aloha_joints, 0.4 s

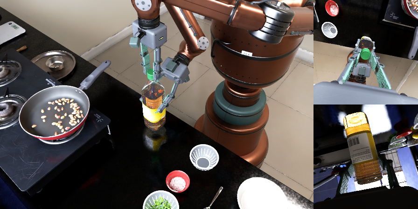R joints 127 38 -122 121 -146 69 -46, 652 -80 128, 91 3 -42, -3 100 0, 73. L joints 116 22 -70 61 107 -102 -117, 648 -80 283, 0 0 -100, -6 -100 0, 36. Torso joints 340. Camera 1183 440 924, -49 -46 -74, -66 75 -3
[2.023, 0.382, -1.226, 1.056, 1.865, -1.788, -2.047, 0.26, 2.217, 0.668, -2.128, 2.116, -2.552, 1.208, -0.807, 0.53, 0.340]

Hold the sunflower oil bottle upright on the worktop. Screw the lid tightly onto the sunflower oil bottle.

[2.009, 0.377, -1.199, 1.057, 1.841, -1.804, -2.257, 0.22, 2.215, 0.671, -2.131, 2.119, -2.566, 1.201, -0.807, 0.51, 0.340]
